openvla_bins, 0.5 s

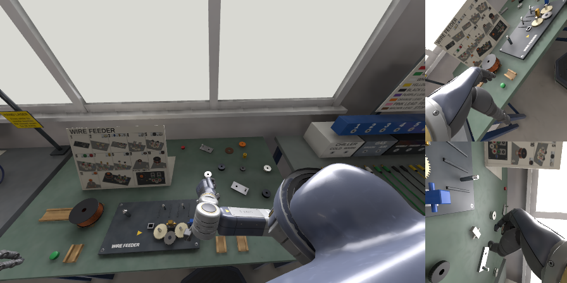R 6 216 606, 50 28 82, -63 -53 57, 17, tips 15 24 124, 15 70 125, 7 43 74, -10 40 66, -21 39 59. L -567 371 356, 0 73 68, -34 64 -68, 96, tips 15 12 123, 21 -106 124, 4 -106 125, -13 -107 122, -28 -104 102. Base. Head -32 43. Camera 647, 0 -73 -69

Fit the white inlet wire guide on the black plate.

129 137 136 130 131 131 45 128 128 128 128 128 128 128 128 128 128 128 128 128 128 128 128 128 128 128 128 128 255 128 128 128 128 128 128 128 128 128 128 128 128 128 128 128 128 128 128 128 128
